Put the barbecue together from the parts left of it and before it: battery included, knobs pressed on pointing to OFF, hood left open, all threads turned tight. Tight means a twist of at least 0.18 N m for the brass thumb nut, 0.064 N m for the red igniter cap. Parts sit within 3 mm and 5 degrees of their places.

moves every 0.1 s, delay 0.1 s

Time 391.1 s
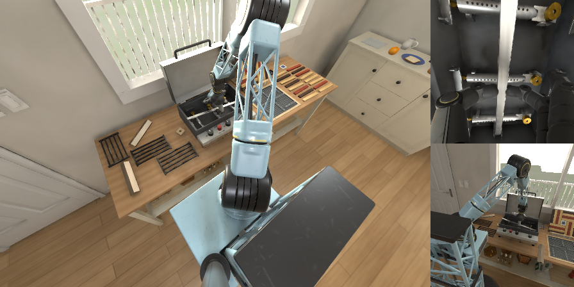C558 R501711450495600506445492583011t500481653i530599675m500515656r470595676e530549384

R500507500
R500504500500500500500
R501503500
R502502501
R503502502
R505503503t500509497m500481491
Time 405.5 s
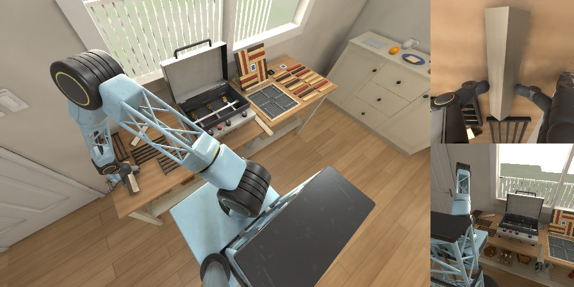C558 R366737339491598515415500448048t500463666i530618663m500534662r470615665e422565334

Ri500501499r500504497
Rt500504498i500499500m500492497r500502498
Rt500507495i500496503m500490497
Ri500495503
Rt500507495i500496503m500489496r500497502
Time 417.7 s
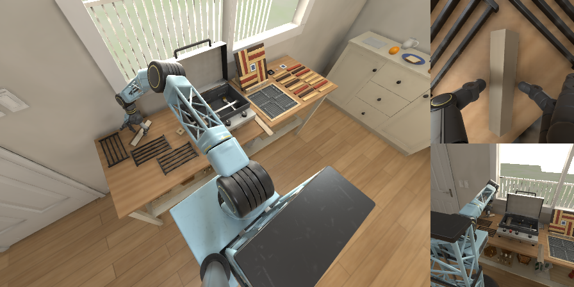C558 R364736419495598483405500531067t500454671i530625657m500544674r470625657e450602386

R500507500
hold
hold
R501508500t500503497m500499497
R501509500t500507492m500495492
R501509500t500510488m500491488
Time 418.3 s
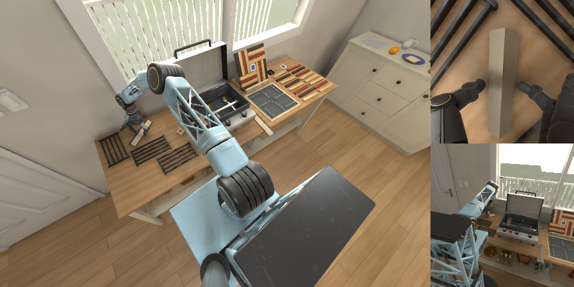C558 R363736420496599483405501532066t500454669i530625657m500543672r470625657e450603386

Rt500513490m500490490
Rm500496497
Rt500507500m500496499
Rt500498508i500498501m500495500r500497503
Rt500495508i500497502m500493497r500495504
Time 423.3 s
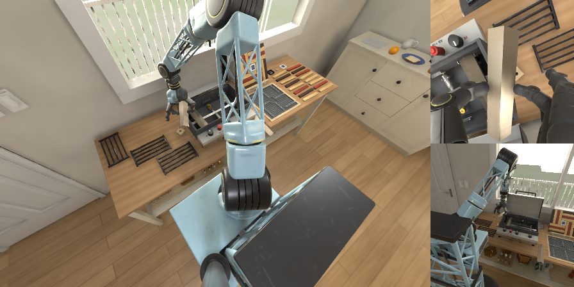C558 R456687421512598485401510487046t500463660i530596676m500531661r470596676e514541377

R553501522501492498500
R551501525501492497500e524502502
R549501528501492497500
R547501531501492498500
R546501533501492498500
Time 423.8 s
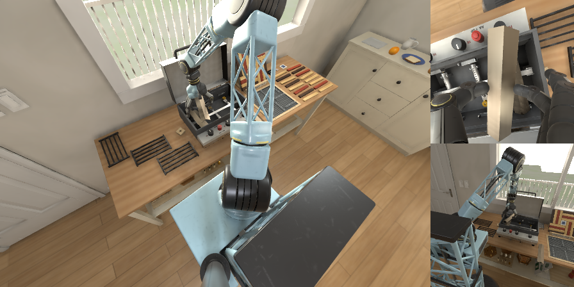C558 R484688434517598488405513472046t500463660i530595676m500531662r470595676e527542378

R544501535501492497500
R543502536502491497500
R542502537502492498500e519512508
R542501537502492498500e519514509
R543501538502492497500e517515509
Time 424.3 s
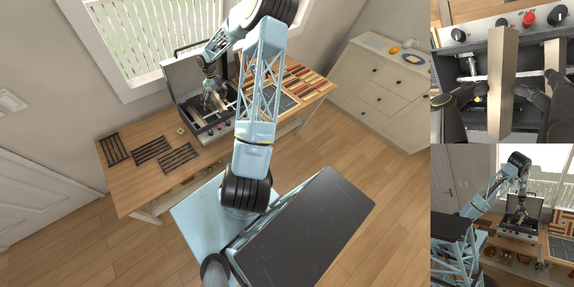C558 R507689453522597492411517458046t500463660i530595676m500531662r470595676e537548382

R541502537502491497500
R536507532501492498500
R529514526501494499500
R518521516501497499500
R507522507
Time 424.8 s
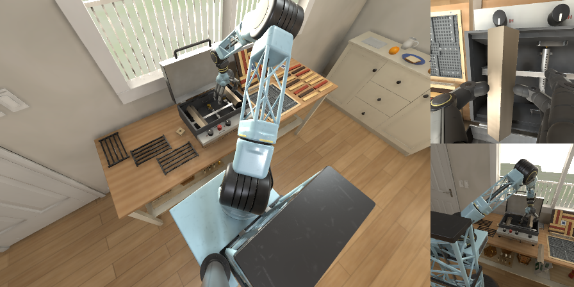C558 R526693469525597496417519447046t500463660i530595676m500531662r470595676e543558387

R501514501501499499500
hold
R500499500501500500500
hold
hold
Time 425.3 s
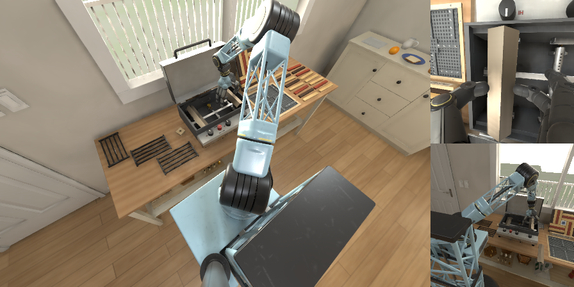C558 R527698470526596497418521446046t500463660i530595676m500531662r470595676e543559389

R499502499
R499506500500500499500
R499509500
R500511500
R501513500
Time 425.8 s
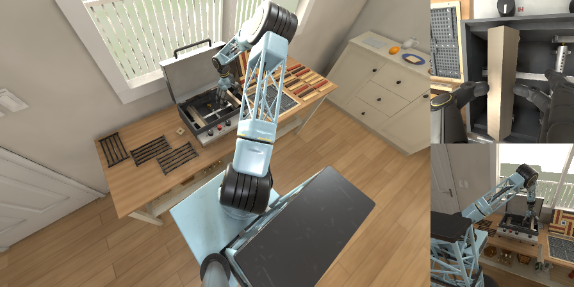C558 R527702470527596497418521447046t500463660i530595676m500531662r470595676e542561390

R500514500
R499513500
R500510500
R500508500
R500507500
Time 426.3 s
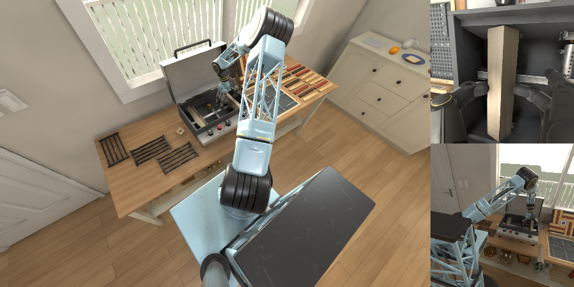C558 R527708470527596497418521446046t500463660i530595676m500531662r470595676e541565393

R500504500e502504502
Re503502501
R500500500
hold
hold
hold
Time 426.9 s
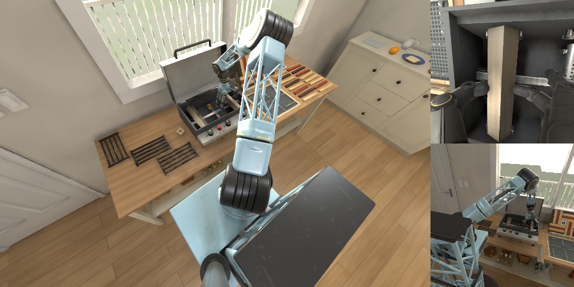C558 R527710470527596497418521446046t500463660i530595676m500531662r470595676e542566393

Rt500513495m500482493
R499499499t500501500m500499500
Rt500499501m500501500
R498499499
Rt500499502m500502500
Rt500498503m500502500
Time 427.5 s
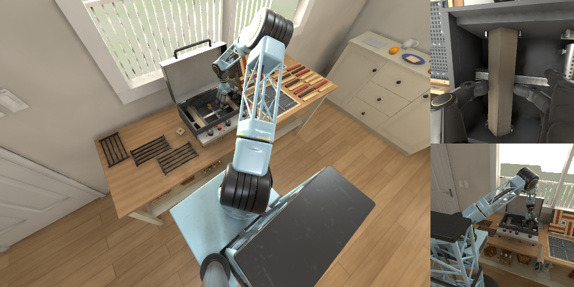C558 R527710470527596497418521446048t500462661i530594676m500532662r470595676e542566393

Rt500496507m500505500
Rt500497504i500501499m500504500
R500498500t500499501
R499490500t500501498i500502499
R498480499t500502497
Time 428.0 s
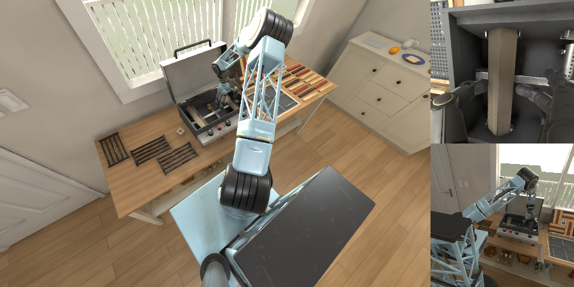C558 R527708470527596497418521446055t500459666i530595676m500537662r470595676e541565392

R497470498i500509496m500501502r500508496
R500464496t500500498i500515492m500502504r500517491
R514465490500501502500t500496505i500517490m500505509r500517490
R531471483500501504500t500495507i500516489m500506510r500516489
R545481477501501505500i500513491m500504507r500514489e538477472
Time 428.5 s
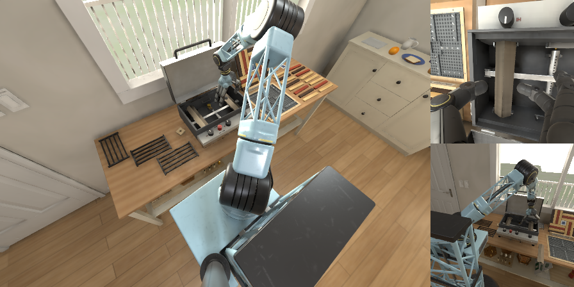C558 R532692466525597497417520447063t500457668i530613666m500543671r470613666e546553383

R551491476501501506500i500509493m500501503r500511492
R554496475500501506500i500506495r500507495
R554497475500501507500i500504497
R553497475500501507500
R553498475501501506500t500499500r500501499
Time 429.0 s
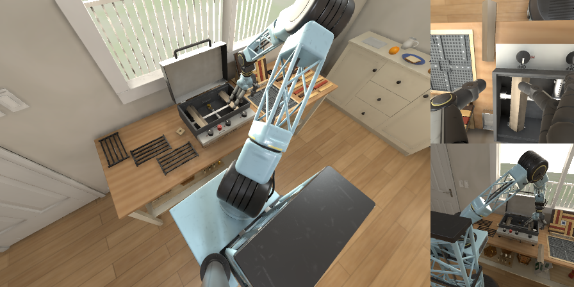C558 R559689452513599499415511448066t500455671i530625657m500544674r470623658e567545368

R553499475501501506500t500499500
R553501475501501506500
R552509476500501506500e542508474
R546521479500501506500
R535536484500501504500
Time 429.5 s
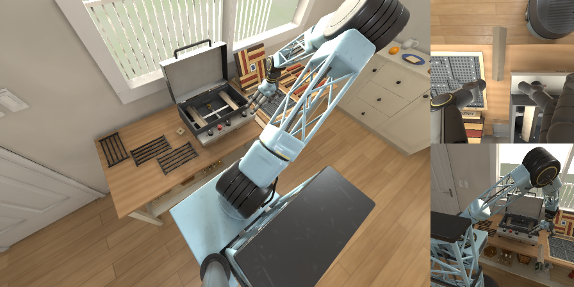C558 R585693439502600500413502450067t500454671i530625657m500544674r470623658e588546354

R522547490501501503500
R509554495
R503554498
R500544500500500499500
R499531500
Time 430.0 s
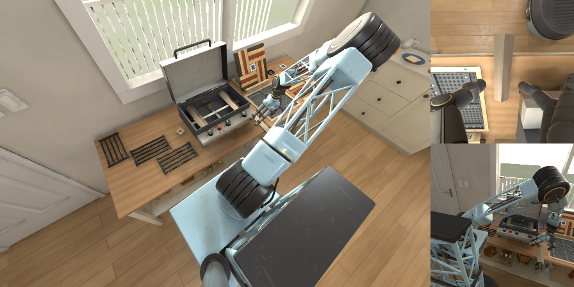C558 R591718436499600500413499451067t500454671i530625657m500544674r470623658e596561361

R499516500
hold
hold
hold
R498512499
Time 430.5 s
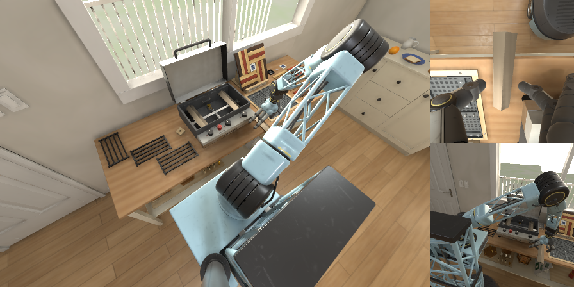C558 R591723436500600500413500451067t500454671i530625657m500544674r470623658e595564364

R497525498
R497531498
R498528499e503520511
R499522499
R500516500
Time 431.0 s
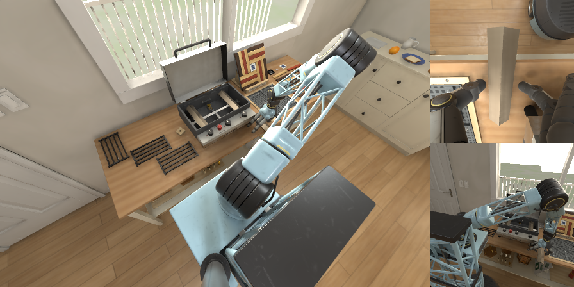C558 R590736436500600500413500451067t500454671i530625657m500544674r470623658e596573369

R500508500
R499507500
Rm500499501
hold
Rt500502498m500497498
R500508500t500506492m500493492
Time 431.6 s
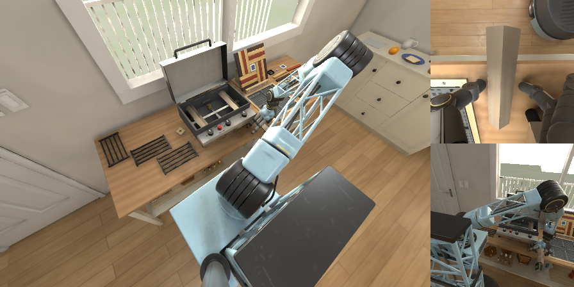C558 R590736436500600500413500451067t500454671i530625657m500544673r470623658e596573370

R499508500t500509488m500490488
R498506499t500512489m500490490
Rt500509494m500490495
Rt500505504m500496500r500501499
Rt500496509i500498502m500495500r500499500
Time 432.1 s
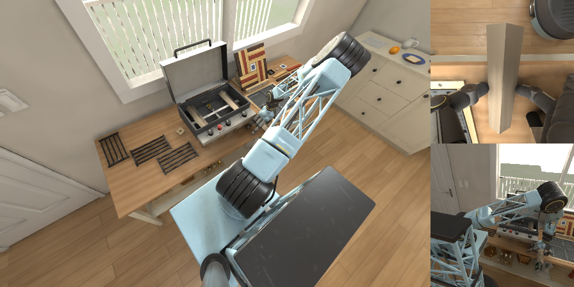C558 R590738436500600500413500451048t500464659i530625657m500535662r470623658e596574370

Ri500497502r500499501
Ri500497503r500499500
R500501500t500501499i500497502m500493496r500501499
R501501500t500502497i500496503
R501501500m500495497r500497502
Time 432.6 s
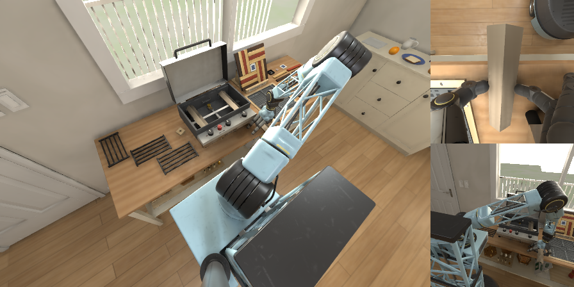C558 R590738436500600500413501451049t500461665i530620661m500533661r470621660e596574370

hold
hold
Rt500503499m500497499
hold
Rt500505496m500495499
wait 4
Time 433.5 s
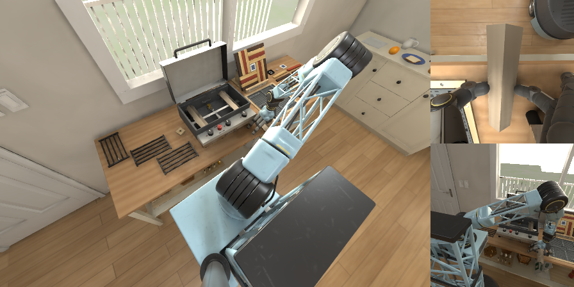C558 R590738436500600500413500451046t500464660i530618662m500533661r470617663e596574370

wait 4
R500497500
R500494500
R500489500t500503498i500499501m500494498
R499485500
R499478500t500504498i500498502m500492498r500499501
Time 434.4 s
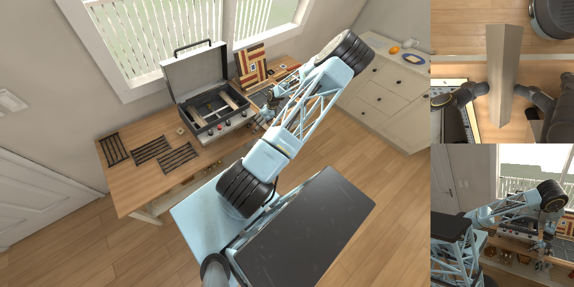C558 R590734436500600500413500451046t500463660i530618663m500532661r470617663e596571368

R500473500
R500473500t500506498i500497502m500490497r500497502
R500479500
R500489500t500507497m500488496r500497502
R500496500t500508496i500498501m500487495
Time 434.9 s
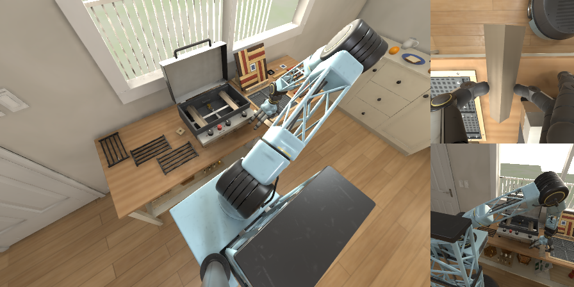C558 R590723436500600500413500451046t500463660i530614665m500532661r470614665e595564364

hold
Rt500509496i500498501m500486494r500498502
R500497500
R500485500t500510496i500498501m500484494r500498502
R500470500
R500455499t500511495i500498502m500482492r500498501
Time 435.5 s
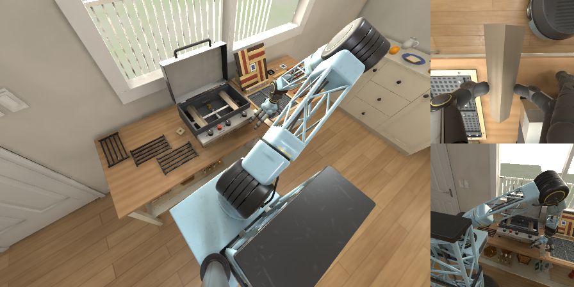C558 R590719436500600500413500451046t500463660i530611667m500532662r470612667e594560361

R499447499
R493445498500499501500t500512495i500498502m500481492
R485448495500499502500m500480491r500498501
R471458490501499503500e490473478
R458471486501499504500t500513494i500498501m500478490r500497502e489476482
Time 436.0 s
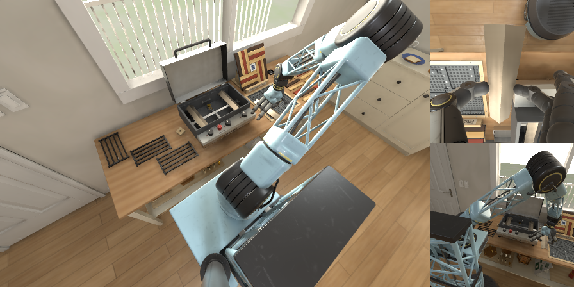C558 R586692435499600501414500450046t500463660i530609669m500532661r470609669e589543348

R449485486501499504500e488482490
R446495488501498505500t500514493i500498501m500477489r500498501e487488497
R444500493502498505500e487493503
R444501498502499505500t500515493i500498501m500475488r500498501
R444501506501499504500
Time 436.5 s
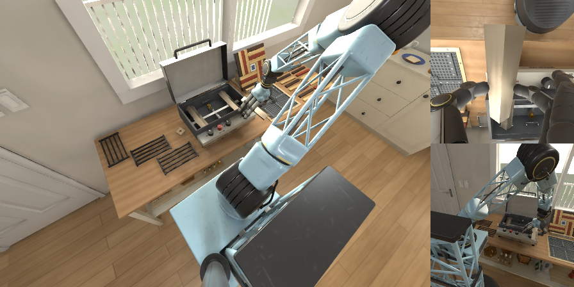C558 R558687429492600504415495448046t500463660i530606670m500532661r470606671e582536347

R445502513501499504500t500516493i500497501m500474487r500498501
R446502519501499504500
R447502521501499504500t500517492i500498501m500473486r500497502
R448501523501499503500
R448501523501500503500t500518492i500498501m500471485r500497502
